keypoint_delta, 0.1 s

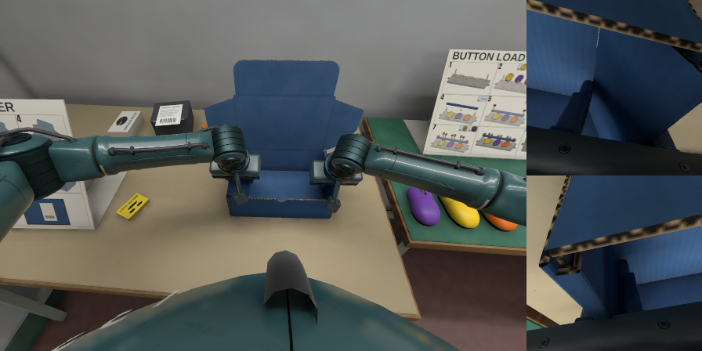R 168 487 407, 2 91 41, -100 1 3, 9. L -61 472 414, 2 91 41, -100 0 3, 45. Base. Head 5 48. Camera 514, 0 74 67, 100 0 0

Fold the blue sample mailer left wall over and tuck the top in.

R499515498490500502508500501 L497503505511500500489500500 B500500500 E499500
